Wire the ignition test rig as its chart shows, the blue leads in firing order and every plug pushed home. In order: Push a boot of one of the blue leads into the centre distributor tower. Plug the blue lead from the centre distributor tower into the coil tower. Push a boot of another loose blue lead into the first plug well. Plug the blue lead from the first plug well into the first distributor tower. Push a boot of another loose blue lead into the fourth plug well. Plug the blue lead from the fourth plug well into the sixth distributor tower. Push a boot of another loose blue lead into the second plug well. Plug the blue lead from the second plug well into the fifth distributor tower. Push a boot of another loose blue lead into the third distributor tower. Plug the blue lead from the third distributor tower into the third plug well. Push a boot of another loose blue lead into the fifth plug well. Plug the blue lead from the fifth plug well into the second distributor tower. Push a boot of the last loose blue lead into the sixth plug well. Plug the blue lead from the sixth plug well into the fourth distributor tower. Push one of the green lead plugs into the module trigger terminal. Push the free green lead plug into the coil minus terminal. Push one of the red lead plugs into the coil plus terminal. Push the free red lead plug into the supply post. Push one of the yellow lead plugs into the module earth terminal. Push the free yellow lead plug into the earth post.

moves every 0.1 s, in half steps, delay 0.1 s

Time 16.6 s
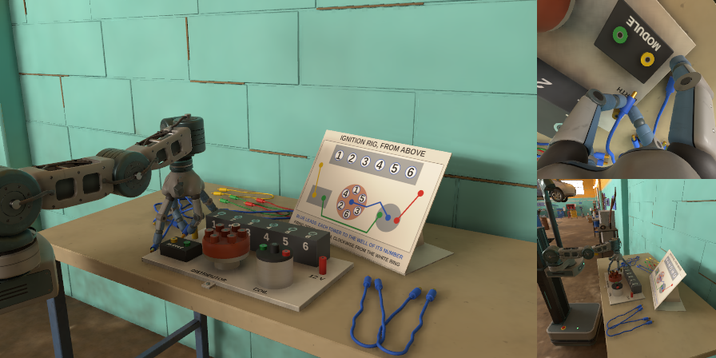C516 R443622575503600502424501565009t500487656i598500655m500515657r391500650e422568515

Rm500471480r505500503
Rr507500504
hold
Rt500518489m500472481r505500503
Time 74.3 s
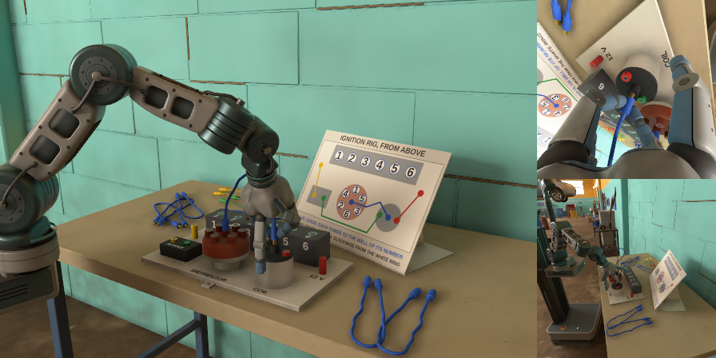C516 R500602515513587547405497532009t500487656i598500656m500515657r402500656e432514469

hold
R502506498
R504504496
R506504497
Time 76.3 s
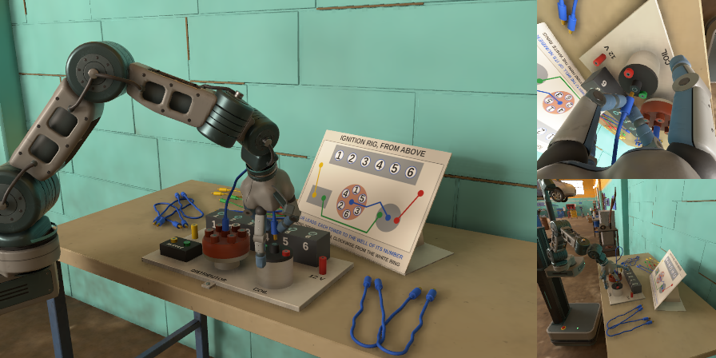C516 R501598515513587547405497532009t500486656i598500656m500515657r402500656e431512469

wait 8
R500506496504500500500
R499512494510500501500
R499512494
R498512498
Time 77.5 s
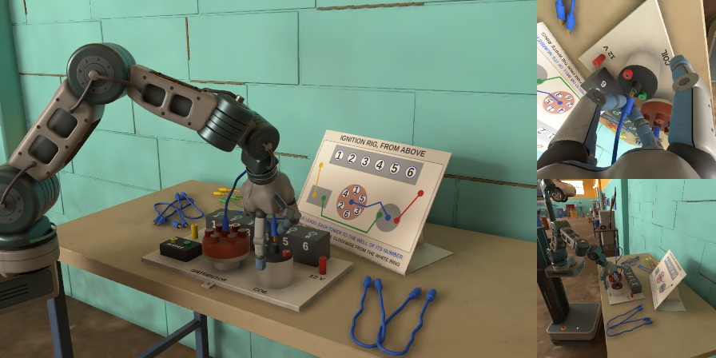C516 R501600514513585551405495532009t500486656i598500656m500515657r402500656e432514467

R500512502
R500512500
hold
hold
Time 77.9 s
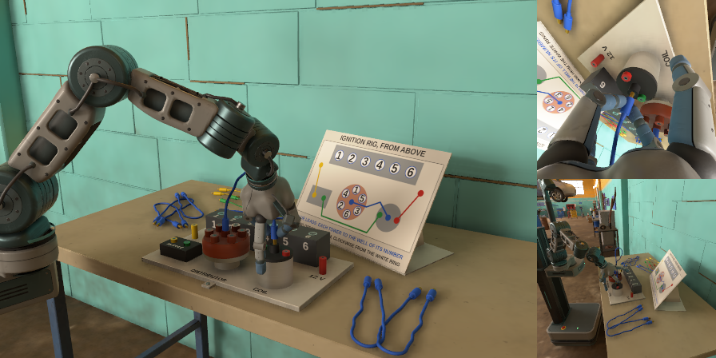C516 R500601514513585551405495532009t500487656i598500656m500515657r402500656e433514467

hold
hold
hold
R500508500
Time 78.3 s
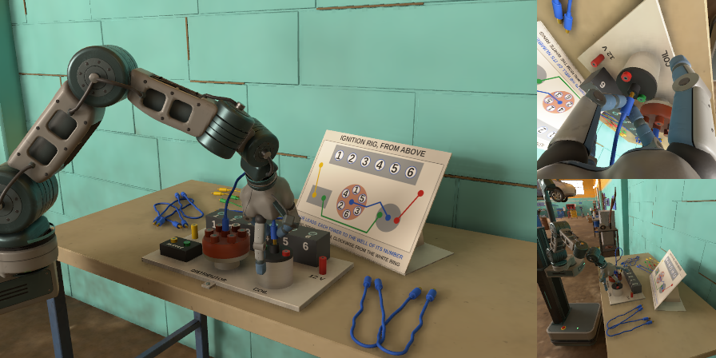C516 R500601514513585551405495532009t500487656i598500656m500515657r402500656e432514467

R500506500
R500504500
R502502498
hold
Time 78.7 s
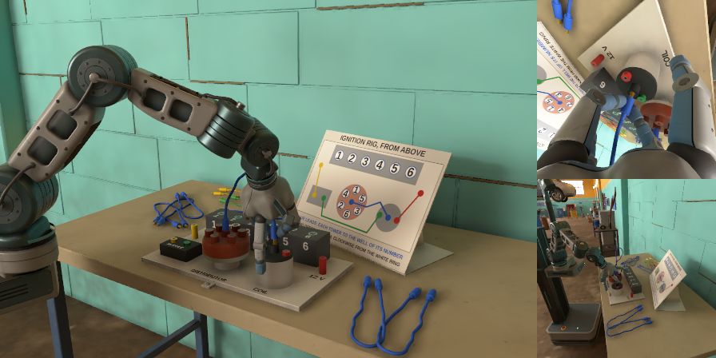C516 R501601514513585551405495532009t500487656i598500656m500515657r402500656e432514467

hold
R498500498
hold
R500500500
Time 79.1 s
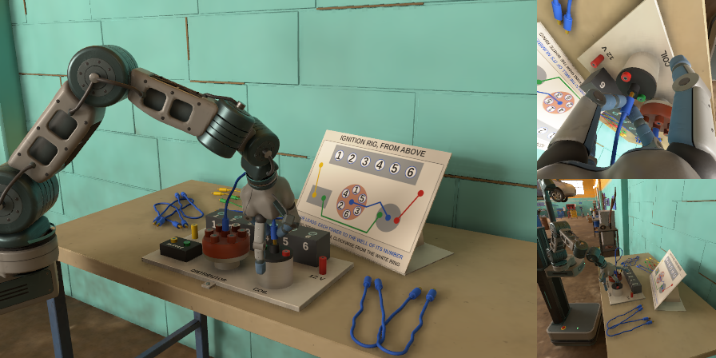C516 R500600513513585551405495532009t500487656i598500656m500515657r402500656e432514467

R500498504
R500500504
R498504502
R498506500
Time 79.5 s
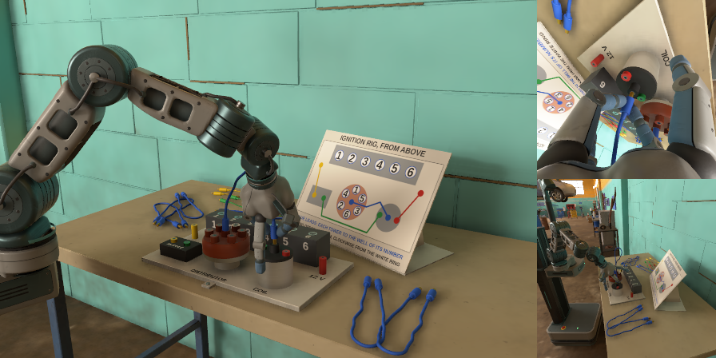C516 R500601514513585551405495532009t500486656i598500656m500515657r402500656e432514467

R500506500
R500508500
R500508498
R500508498
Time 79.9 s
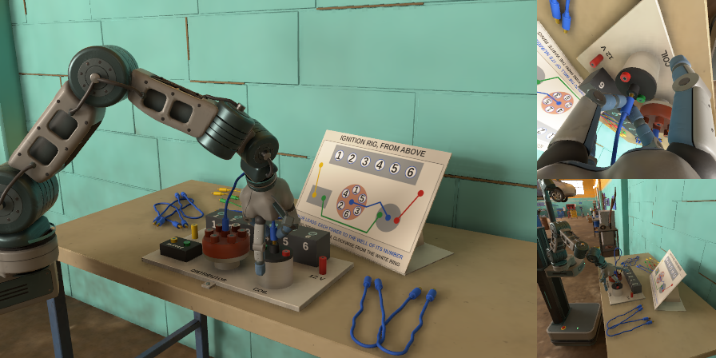C516 R500602514513585551405495532009t500487656i598500656m500515657r402500656e433514467

hold
R500508500
R500508500
hold
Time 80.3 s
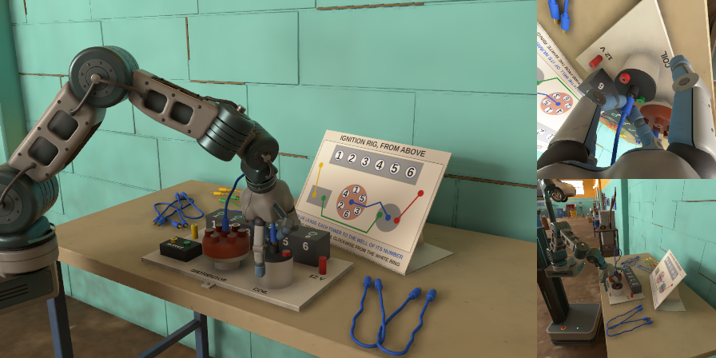C516 R500602514513585551405495532009t500487656i598500656m500515657r402500656e433514467

R500508500
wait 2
Rt500518489
R500508500500500502500
R500500500500500500500
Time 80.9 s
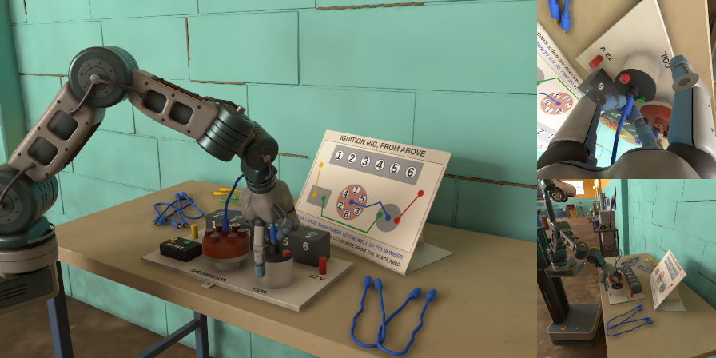C516 R500602514513585551405495532009t500487656i598500656m500515657r402500656e433514467

hold
hold
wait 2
R502502500
R502506500t500520487m500468477
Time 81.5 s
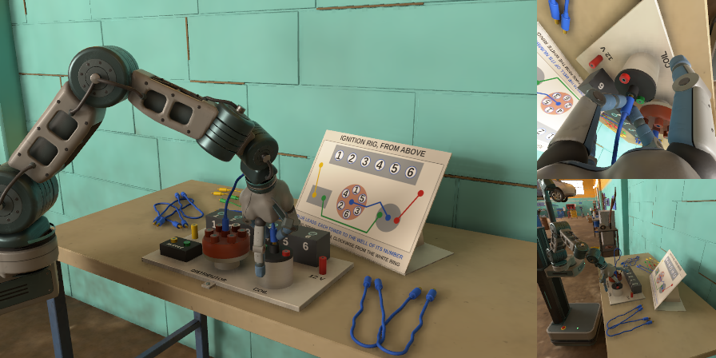C516 R500602514513585551405495532009t500487656i598500656m500515657r402500656e433514467

R500512500t500521487m500467477
R500516500
R500522500
R500526500
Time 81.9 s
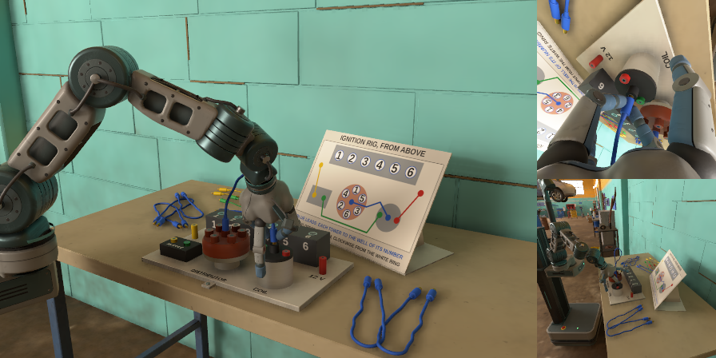C516 R500603514514584552405496532008t500487656i598500656m500515657r402500656e433515467

R500528500
R500528500
hold
hold
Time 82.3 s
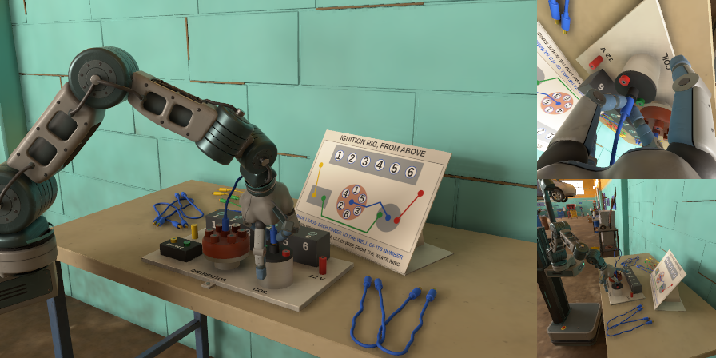C516 R500604514514584552405496532008t500487656i598500656m500515657r402500656e434515467

hold
hold
R500508502
R500502502t500515491m500474483
